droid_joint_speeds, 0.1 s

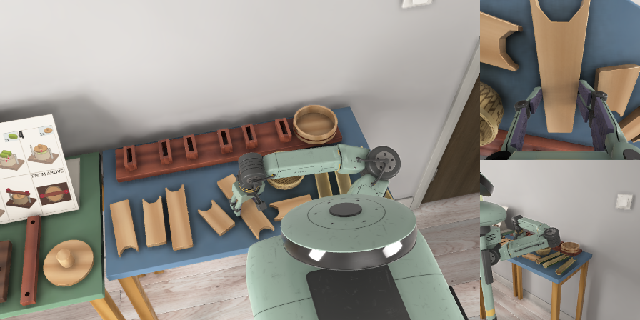R joints 51 104 -69 136 -77 90 -112, 560 128 30, 20 7 -98, -35 94 0, 61. Torso joints 619. Base. Camera -281 249 1341, 61 -8 -79, -19 -98 -5

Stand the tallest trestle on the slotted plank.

[-0.12, 0.05, 0.19, -0.33, 0.35, 0.10, 0.02, 0.57, 0.000, 0.000, 0.000, 0.00]
